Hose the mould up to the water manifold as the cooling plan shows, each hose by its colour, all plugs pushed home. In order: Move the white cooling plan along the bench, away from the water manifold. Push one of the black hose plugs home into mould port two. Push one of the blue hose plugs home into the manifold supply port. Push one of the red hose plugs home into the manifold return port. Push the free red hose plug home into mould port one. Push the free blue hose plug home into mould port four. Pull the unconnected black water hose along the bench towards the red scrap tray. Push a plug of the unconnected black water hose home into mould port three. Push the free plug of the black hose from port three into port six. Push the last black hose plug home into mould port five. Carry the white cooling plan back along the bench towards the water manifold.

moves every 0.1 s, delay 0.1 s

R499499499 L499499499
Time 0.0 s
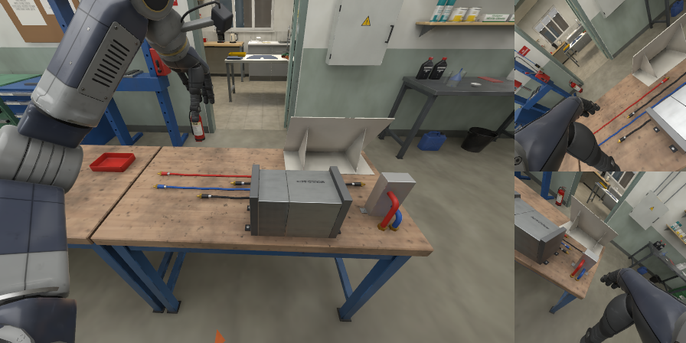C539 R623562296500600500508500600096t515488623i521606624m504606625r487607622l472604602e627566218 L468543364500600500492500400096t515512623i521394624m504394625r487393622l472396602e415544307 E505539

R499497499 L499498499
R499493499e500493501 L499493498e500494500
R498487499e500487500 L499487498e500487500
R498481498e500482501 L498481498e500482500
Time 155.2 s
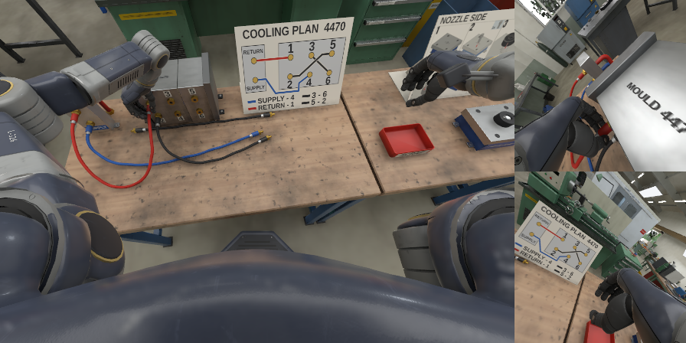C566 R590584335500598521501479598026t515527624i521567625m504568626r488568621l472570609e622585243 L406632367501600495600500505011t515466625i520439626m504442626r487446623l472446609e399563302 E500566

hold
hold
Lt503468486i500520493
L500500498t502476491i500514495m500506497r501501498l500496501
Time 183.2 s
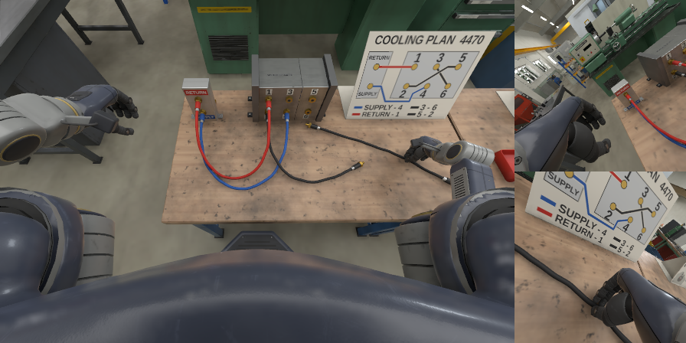C566 R645661334500600501541499591004t515534626i520553626m504552626r488547622l472549610e609604237 L426591322500598520500520402026t515474624i521433625m504433625r487432621l473430609e377549223 E500566

R510502490e502497495
hold
R502502497
hold
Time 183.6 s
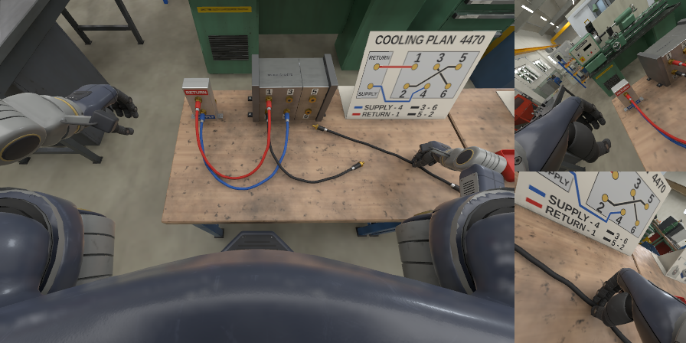C566 R650661330500600500544500590004t515534626i520553626m504552626r488547622l472549610e609603235 L426591322500598520500520402026t515474624i521433625m504433625r487432621l473430609e377548223 E500566

hold
hold
R500500499
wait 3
R500499499
hold
hold
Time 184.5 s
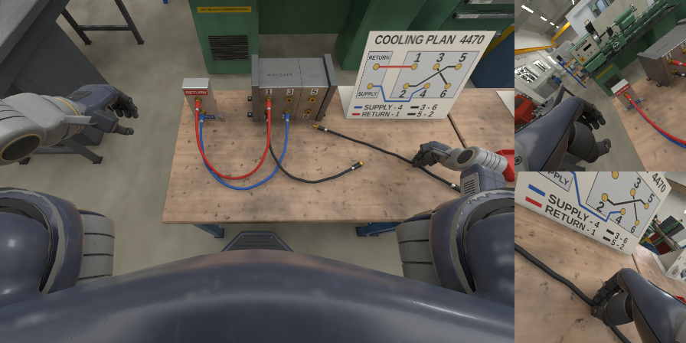C566 R650661330500600500544500590004t515534626i520553626m504552626r488547622l472549610e609603235 L426591322500598520500520402026t515474624i521433625m504433625r487432621l473430609e377548223 E500566

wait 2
Rt502521493i500490497m500494497r499502500l500502500
Rt501510496i500499499m500503498r499509501l498509501
Rt500497499i500511500m500512499r500516500l499516501
Rt500492499i500514500m500514499r500519501l500518500
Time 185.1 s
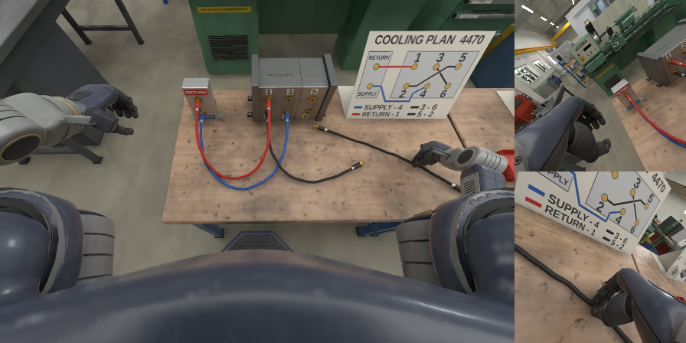C566 R650661330500600500543500590006t515534625i521555626m504555626r487553622l471554610e609603235 L426591322500598520500520402026t515474624i521433625m504433625r487432621l473430609e376548223 E500566

Rt500490500i500513499m500511500r501512499l501510499
Rt500494500i500506499m500505500l501506499
Ri500501500r500501499
hold
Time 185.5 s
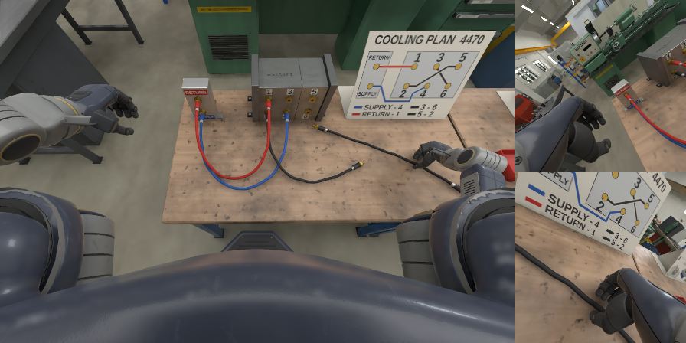C566 R650661330500600500543500590027t515526624i521568625m504568625r488568621l472569610e609603235 L426591322500598520500520402026t515474624i521433625m504433625r487432621l473430609e376548223 E500566

hold
Rt500501500
R500497499
R500491499
R498483500
R495475501
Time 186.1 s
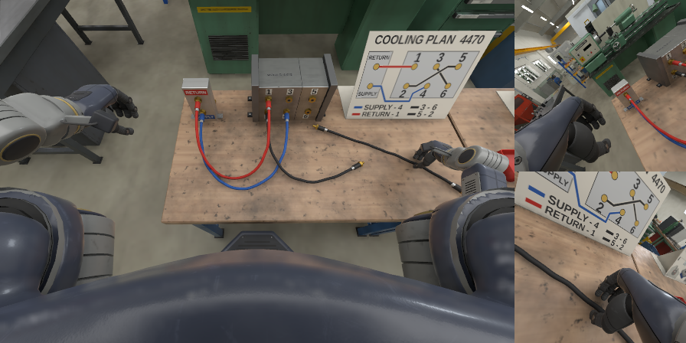C566 R650660330500600499543500590026t515526624i521567626m504568625r487568621l472570610e609602235 L426591322500598520500520402026t515474624i521433625m504433625r487432621l473430609e376548223 E500566

R485476504
R470483510
R458492515e496506505
R452496518500501500500e495508508
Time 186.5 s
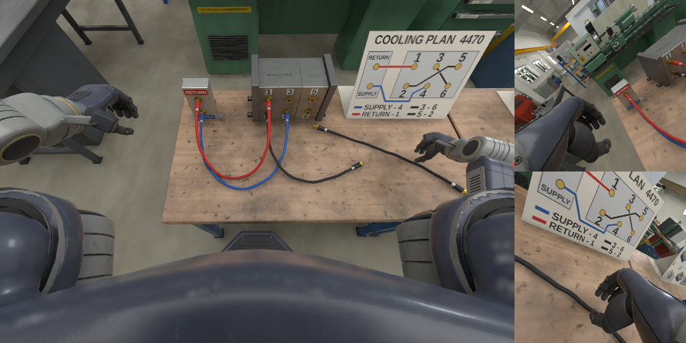C566 R643650333500600500544500590026t515527624i521567626m504568625r487568621l472570610e610602234 L426591322500598520500520402026t515474624i521433625m504433625r487432621l473430609e376548223 E500566

R449498519e493510512
R449498519e492511516
R449498519e492510519
R449498519e492509521
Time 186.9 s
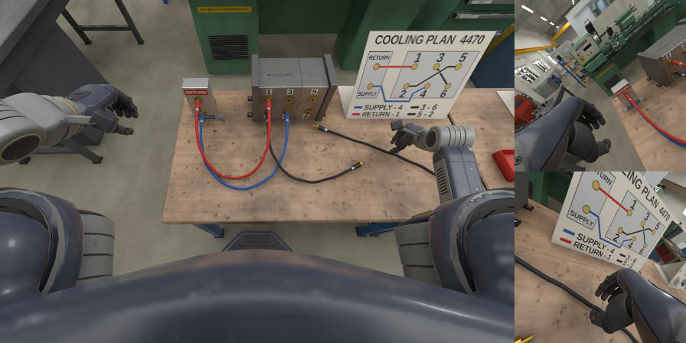C566 R622649341500600500544500590026t515527624i521567626m504568625r487568621l472570610e607606239 L426591322500598520500520402026t515474624i521433625m504433625r487432621l473430609e377548223 E500566

R449498519e493508524
R449498518e493507526
R450498518e492505529
R450498519500501500500e491503532
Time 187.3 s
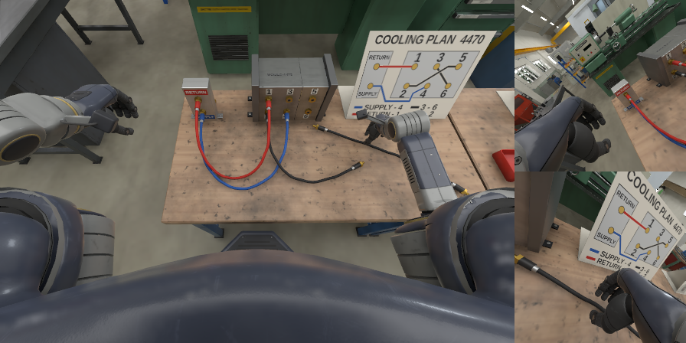C566 R602648349500600500544500590026t515527624i521567626m504568625r487568621l472570610e604609250 L426591322500598520500520402026t515474624i521433625m504433625r487432621l473430609e377548223 E500566

R452498518e490501533
R456498516e490500531
R463498514e491499527
R470499511e492499522
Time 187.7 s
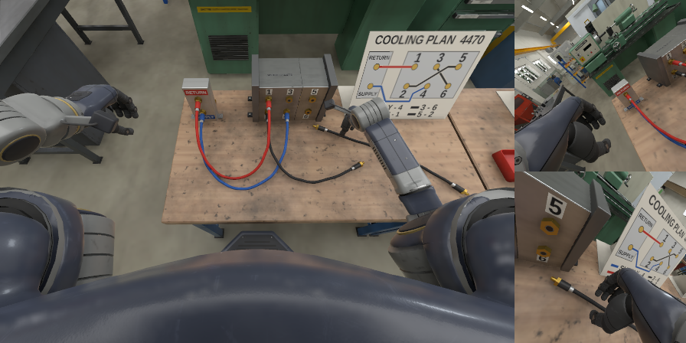C566 R581648357500600500545500589026t515527624i521567626m504568625r487568621l472570610e600610263 L426591322500598520500520402026t515474624i521433625m504433625r487432621l473430609e377548223 E500566

R478499508e493498517
R485499505
R492499502
R497499500
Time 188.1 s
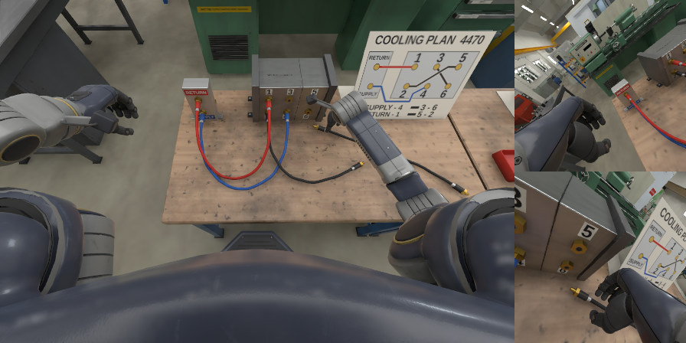C566 R568648362500600500545500589026t515527624i521567626m504568625r487568621l472570610e597610271 L426592322500598520500520402026t515474624i521433625m504433625r487432621l473430609e377548223 E500566

hold
hold
R501506504501502500500
R502512508501504501500
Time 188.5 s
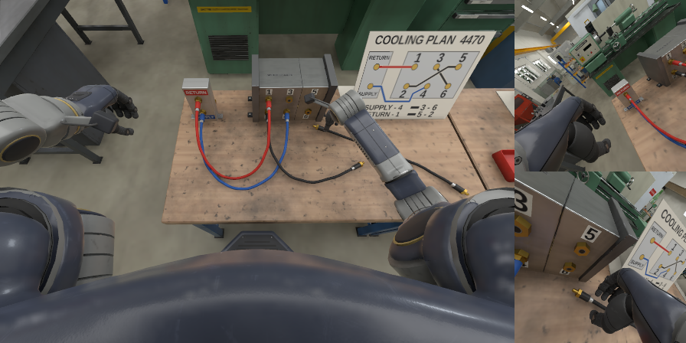C566 R567647362500600500545500589026t515527624i521567626m504568625r487568621l472570610e596610272 L426591322500598520500520402026t515474624i521433625m504433625r487432621l473430609e377549223 E500566

R502518511500504501500
R503522512500505500500
R502522508
R501518503
